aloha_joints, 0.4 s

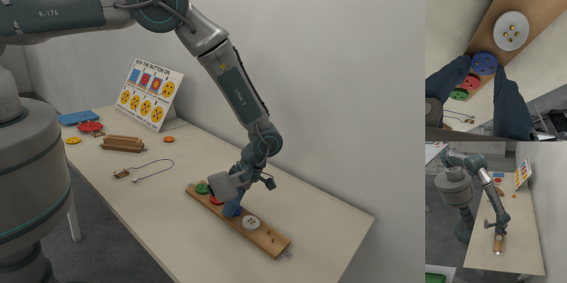R joints 55 71 72 0 51 -154, 370 -486 36, -15 20 -97, -98 -18 11, 48. Torso joints 338. Base. Camera -160 -710 552, 77 44 -46, 53 -84 9
[0.960, 1.245, 1.260, -0.003, 0.887, -2.696, 0.54, 0.338, 0.000, 0.000, 0.000]

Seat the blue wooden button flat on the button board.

[0.961, 1.251, 1.258, -0.003, 0.884, -2.697, 0.69, 0.338, 0.000, 0.000, 0.000]
